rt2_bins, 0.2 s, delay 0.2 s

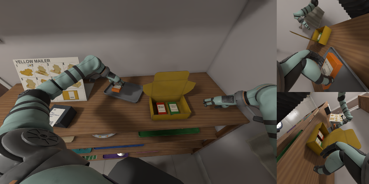R 535 -175 980, 34 6 -94, -12 99 2, 35, tips 13 16 104, 17 63 106, 3 63 105. L 488 372 971, 24 6 -97, -19 98 1, 45, tips 13 -8 105, 18 -67 106, 3 -65 105. Base. Head 24 43. Camera 108 36 1421, 61 30 -73, 41 -91 -3

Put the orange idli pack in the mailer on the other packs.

0 128 128 128 128 128 128 145 128 128 128 128 128 128 128 128 128 111 86 132 129 128 148 159 128 128 128 128 128 128 128 128 128 128 128 128 128 128
